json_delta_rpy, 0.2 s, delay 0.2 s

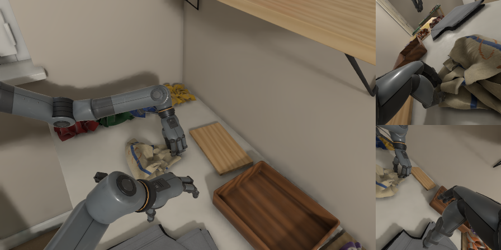R 522 -173 166, 17 6 -98, 93 33 18, 96, tips 18 -13 122, 29 105 124, 6 107 124, -18 107 121. L 639 141 16, 1 -2 -100, -17 98 -2, 22, tips 18 -31 122, 25 -68 124, 6 -70 124, -14 -66 121. Camera 405 -538 740, 31 70 -64, 92 -38 3

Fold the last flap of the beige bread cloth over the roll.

{"left": {"grip": 0.06, "thumb": {"thumb_x": 0.1, "thumb_y": -3.4, "thumb_z": -0.5}, "index": {"index_x": -0.2, "index_y": 2.8, "index_z": -0.5}, "middle": {"middle_x": 0.0, "middle_y": 2.5, "middle_z": 0.3}, "ring": {"ring_x": 0.1, "ring_y": 1.1, "ring_z": 0.0}}}
